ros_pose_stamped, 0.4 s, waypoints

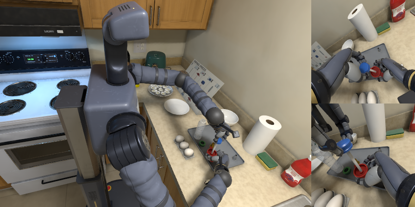R 544 -51 960, -12 82 -56, 99 15 0, 31, tips 17 15 125, 16 77 125, 6 45 63, -10 43 56, -22 42 51. L 543 -49 1078, 0 -1 -100, -92 -38 0, 34, tips 15 -22 124, 24 -70 125, 7 -72 126, -10 -40 66, -21 -39 59. Base. Camera 50 -524 1719, 21 77 -61, 97 -20 9
right_pose: {position: {x: 0.5440, y: -0.0509, z: 0.9598}, orientation: {x: -0.575, y: -0.669, z: -0.309, w: 0.356}}
right_gripper: {position: 0.0308}
right_thumb: {thumb_x: 0.0165, thumb_y: 0.0150, thumb_z: 0.1245}
right_index: {index_x: 0.0160, index_y: 0.0770, index_z: 0.1254}
right_middle: {middle_x: 0.0061, middle_y: 0.0446, middle_z: 0.0629}
right_ring: {ring_x: -0.0104, ring_y: 0.0429, ring_z: 0.0557}
right_little: {little_x: -0.0220, little_y: 0.0418, little_z: 0.0507}
left_pose: {position: {x: 0.5426, y: -0.0490, z: 1.0782}, orientation: {x: 0.831, y: -0.556, z: 0.003, w: 0.004}}
left_gripper: {position: 0.0337}
left_thumb: {thumb_x: 0.0147, thumb_y: -0.0222, thumb_z: 0.1244}
left_index: {index_x: 0.0242, index_y: -0.0701, index_z: 0.1252}
left_middle: {middle_x: 0.0068, middle_y: -0.0719, middle_z: 0.1261}
left_ring: {ring_x: -0.0099, ring_y: -0.0401, ring_z: 0.0658}
left_little: {little_x: -0.0213, little_y: -0.0391, little_z: 0.0593}
base: {forward: 0.0000, left: 0.0000, turn_left: 0.000}

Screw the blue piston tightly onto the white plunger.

right_pose: {position: {x: 0.5441, y: -0.0513, z: 0.9584}, orientation: {x: -0.575, y: -0.671, z: -0.308, w: 0.353}}
right_gripper: {position: 0.0158}
right_thumb: {thumb_x: 0.0169, thumb_y: 0.0362, thumb_z: 0.1205}
right_index: {index_x: 0.0170, index_y: 0.0556, index_z: 0.1204}
right_ring: {ring_x: -0.0097, ring_y: 0.0423, ring_z: 0.0562}
right_little: {little_x: -0.0214, little_y: 0.0410, little_z: 0.0513}
left_pose: {position: {x: 0.5427, y: -0.0478, z: 1.0768}, orientation: {x: 0.837, y: -0.548, z: -0.001, w: 0.002}}
left_gripper: {position: 0.0180}
left_thumb: {thumb_x: 0.0158, thumb_y: -0.0328, thumb_z: 0.1222}
left_index: {index_x: 0.0240, index_y: -0.0672, index_z: 0.1250}
left_middle: {middle_x: 0.0059, middle_y: -0.0670, middle_z: 0.1231}
left_ring: {ring_x: -0.0099, ring_y: -0.0401, ring_z: 0.0628}
left_little: {little_x: -0.0203, little_y: -0.0391, little_z: 0.0564}
base: {forward: 0.0002, left: 0.0000, turn_left: -0.001}
